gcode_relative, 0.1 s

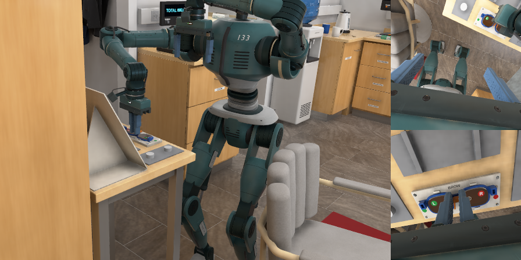R 455 -167 35, -1 -1 -100, -16 -99 1, 12. L 352 -10 304, 0 0 -100, 0 -100 0, 110. Base. Camera 1508 705 564, -80 -48 -36, -53 85 5

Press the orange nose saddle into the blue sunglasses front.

T1 G91 G1 X0.2 Y-0.1 Z-3.0 A0.0 B0.0 C0.0 S0.0
